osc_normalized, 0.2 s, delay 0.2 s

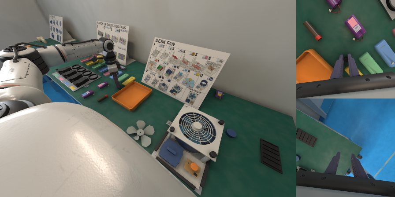R 315 -329 137, 0 0 -100, -90 -43 0, 40. L 413 562 15, 0 0 -100, 49 87 0, 17. Base. Head 40 46. Camera 132 52 444, 53 45 -72, 64 -77 0

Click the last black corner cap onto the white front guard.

[0.000, 0.000, 0.000, 0.000, 0.000, 0.000, 0.38, 0.007, -0.027, 0.220, 0.000, 0.000, 0.000, 1.00, 0.000, 0.000, 0.000, 0.000, 0.000]
